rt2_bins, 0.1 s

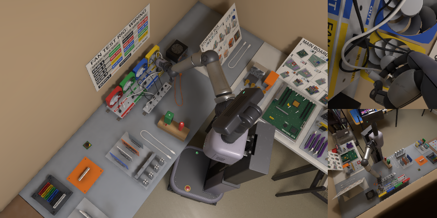R 510 -511 888, 5 -79 -62, 100 8 -2, 0, tips 15 30 91, 15 48 92, 5 38 52, -9 37 45. Base. Camera 286 414 2443, 7 -36 -93, -95 -29 5

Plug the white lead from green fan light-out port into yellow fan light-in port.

0 128 128 128 128 128 128 253 128 128 128 128 128 128 128 128 128 128 128 128 128 128 128
